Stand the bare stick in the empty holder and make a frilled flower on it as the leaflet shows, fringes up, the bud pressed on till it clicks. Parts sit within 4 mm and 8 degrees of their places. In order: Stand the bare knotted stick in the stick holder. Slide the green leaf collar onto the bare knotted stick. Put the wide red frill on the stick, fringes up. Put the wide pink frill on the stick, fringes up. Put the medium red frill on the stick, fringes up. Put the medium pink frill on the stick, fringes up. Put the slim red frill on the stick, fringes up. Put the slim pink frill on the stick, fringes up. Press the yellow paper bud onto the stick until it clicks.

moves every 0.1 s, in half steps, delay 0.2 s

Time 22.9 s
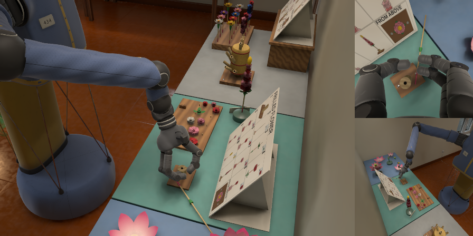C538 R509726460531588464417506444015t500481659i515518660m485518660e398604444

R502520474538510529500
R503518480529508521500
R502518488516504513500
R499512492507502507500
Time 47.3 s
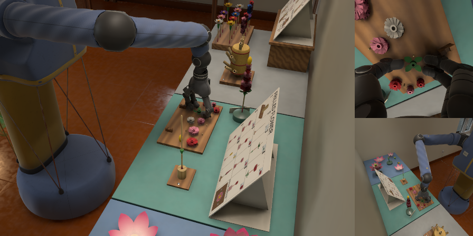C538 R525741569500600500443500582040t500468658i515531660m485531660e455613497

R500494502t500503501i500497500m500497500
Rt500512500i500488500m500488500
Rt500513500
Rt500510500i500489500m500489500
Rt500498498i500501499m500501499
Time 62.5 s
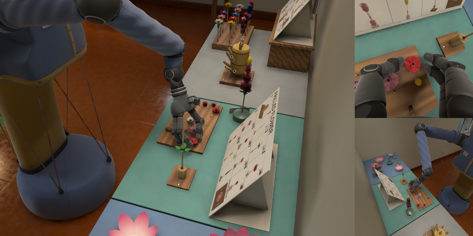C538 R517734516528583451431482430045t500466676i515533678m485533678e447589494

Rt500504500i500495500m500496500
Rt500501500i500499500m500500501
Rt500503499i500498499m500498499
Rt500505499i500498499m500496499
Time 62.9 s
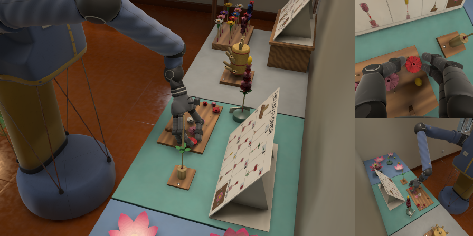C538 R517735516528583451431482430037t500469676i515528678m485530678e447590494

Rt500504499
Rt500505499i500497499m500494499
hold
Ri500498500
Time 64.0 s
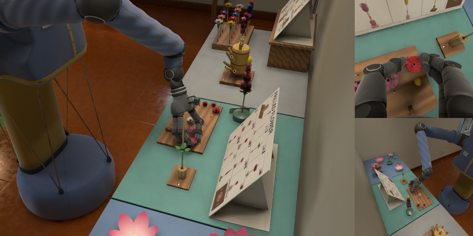C538 R517734516528583451431482430033t500471676i515523677m485529678e447589494

R481410468500492500500
R474406459500486500500
R471406453500482502500
R470408450500482502500e406444434
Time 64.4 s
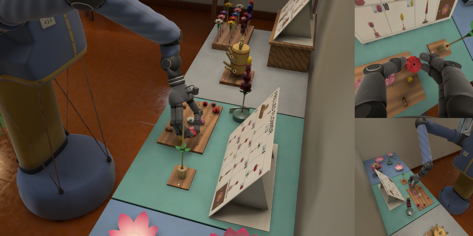C538 R514718512530583452433483428033t500471676i515523677m485529678e438577489

R470408450500482500500e399448437
R469408452500480500500e393456436
R469406452500480500500
R472406451500480500500
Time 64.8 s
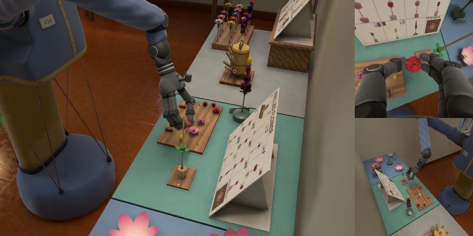C538 R509701503535583456442483420033t500471676i515523677m485529678e417564475

R474408447500482500500
R475410445500482500500
R477422443500484502500e401518437
R483438444498490500500e420550432
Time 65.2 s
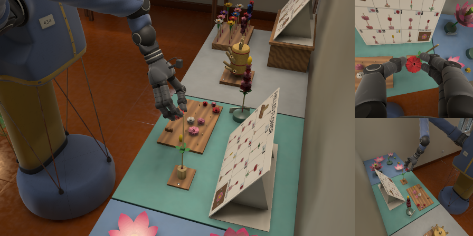C538 R502679490543583463457483412033t500471676i515523677m485529678e392557462

R490462452498496500500e449560443
R496484465e471542465
R499492484
R500494498500500500500
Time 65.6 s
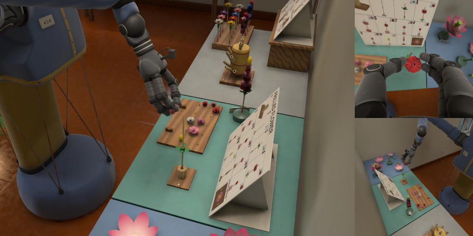C538 R498666478546583467465483408033t500471676i515523677m485529678e374564450

R499496504
hold
hold
hold
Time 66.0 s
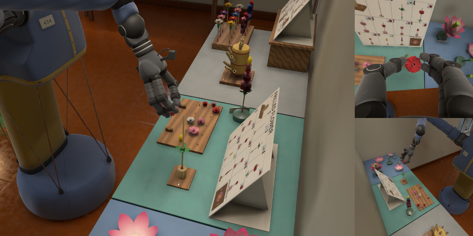C538 R498665476545583467465483408033t500471676i515523677m485529678e372566448

hold
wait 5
R503496505
R509496506
R512498504
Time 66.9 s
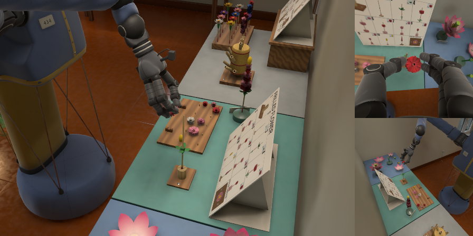C538 R498665476545583467465483408033t500471676i515523677m485529678e372566448

R510498504
R508498503
R508496503
R509496506
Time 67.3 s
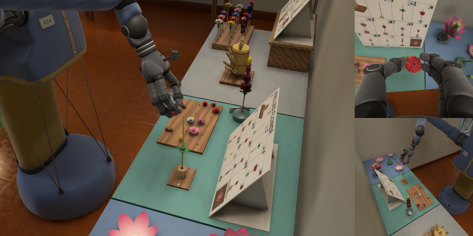C538 R500665476545583467465483408033t500471676i515523677m485529678e374565449

R509498506
R509498506
R510496504
R508496503
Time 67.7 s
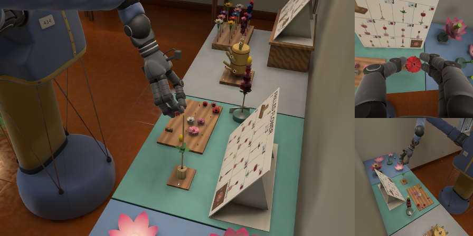C538 R502666476545583467465483408033t500471676i515523677m485529678e376565449

R508498503
R510498504
R510498504
R509498506
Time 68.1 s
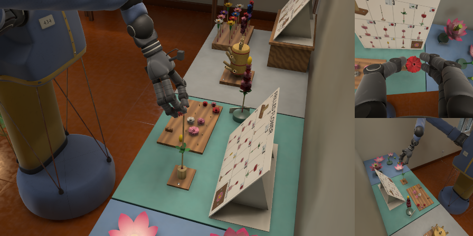C538 R504666477545583467465483408033t500471676i515523677m485529678e378566450

R507500505
R505502505
R504504503
R502504502
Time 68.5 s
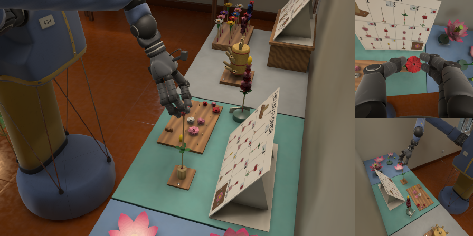C538 R507666477545583467465483408033t500471676i515523677m485529678e380566451

R499504504
R497504504
R497506504
R500506502
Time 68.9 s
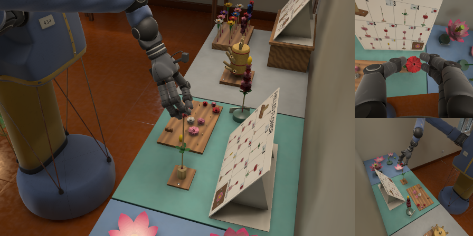C538 R507668477545583467465483408033t500471676i515523677m485529678e381566451

R500504502
Ri500499500m500493498
hold
hold
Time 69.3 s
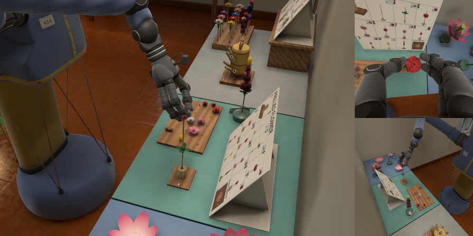C538 R507670477545583467465483408033t500471676i515523677m485529678e381567450

hold
R499512504e504506499
R499532504
R498552502
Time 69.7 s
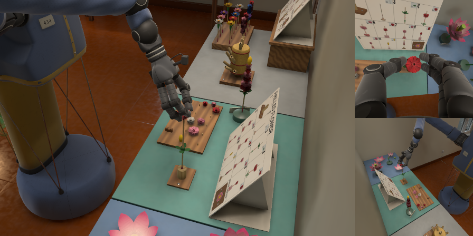C538 R507670477545583467465483408032t500471676i515522677m485529678e381567450

R498566498
R498576498e517568472
R498580498e517578470
R496574497
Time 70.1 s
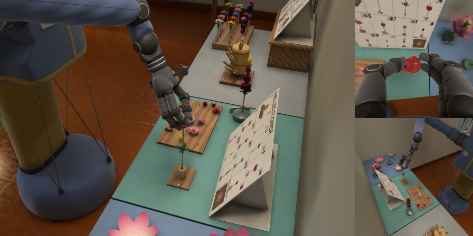C538 R507680476545583467465483408032t500471676i515522677m485529678e384572449

R498560500
R498540502
R497526504t500503499m500495498
R500510502t500501500m500498500
